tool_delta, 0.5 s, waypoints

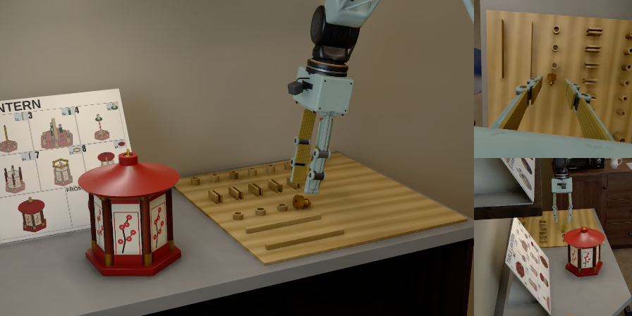R 151 598 1664, -17 98 -6, -35 0 94, 60. Camera 675, 0 31 95, 100 0 0

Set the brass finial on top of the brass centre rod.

R500497541501500494482
